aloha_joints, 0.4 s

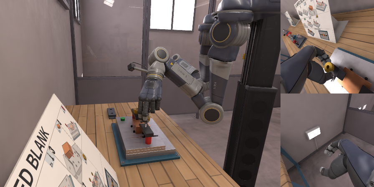R joints 92 18 -40 98 52 -78 4, 422 -442 938, 36 50 -79, 82 -58 0, 42, tips 15 18 124, 24 75 125, 6 75 125, -10 40 66, -21 39 59. L joints -42 10 41 121 -50 -115 59, 347 305 947, 0 0 -100, -8 -100 0, 25, tips 16 -26 124, 23 -66 125, 7 -65 125, -10 -42 56, -22 -42 51. Torso joints 631. Base. Camera 252 925 1212, 18 -95 -27, -98 -19 3
[-0.727, 0.175, 0.711, 2.110, -0.864, -2.010, 1.027, 0.26, 0.016, -0.026, 0.124, 0.023, -0.066, 0.125, 0.007, -0.065, 0.125, -0.010, -0.042, 0.056, -0.022, -0.042, 0.051, 1.599, 0.320, -0.694, 1.713, 0.905, -1.365, 0.061, 0.44, 0.015, 0.018, 0.124, 0.024, 0.075, 0.125, 0.006, 0.075, 0.125, -0.010, 0.040, 0.066, -0.021, 0.039, 0.059, 0.631, 0.000, 0.000, 0.000]

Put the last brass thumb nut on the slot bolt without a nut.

[-0.734, 0.144, 0.715, 2.096, -0.830, -2.001, 1.064, 0.11, 0.016, -0.040, 0.121, 0.023, -0.060, 0.124, 0.006, -0.059, 0.122, -0.010, -0.042, 0.056, -0.021, -0.041, 0.052, 1.600, 0.320, -0.694, 1.713, 0.905, -1.365, 0.061, 0.43, 0.015, 0.018, 0.124, 0.023, 0.076, 0.125, 0.006, 0.075, 0.125, -0.010, 0.040, 0.065, -0.022, 0.039, 0.059, 0.631, 0.000, 0.000, 0.000]
